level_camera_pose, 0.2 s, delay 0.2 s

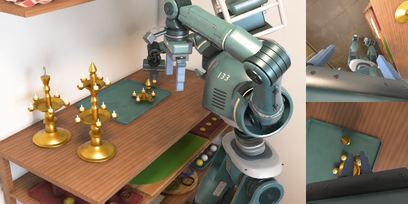R 23 815 1904, 3 91 42, 100 0 -7, 17. L 71 453 1062, 0 100 0, -20 0 98, 110. Base. Camera 921, 1 45 89, 100 -2 0
R506704726503591542600500493017 L518613515500600500480500598110 B500500500

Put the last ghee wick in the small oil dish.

R502712707503591542600499493015
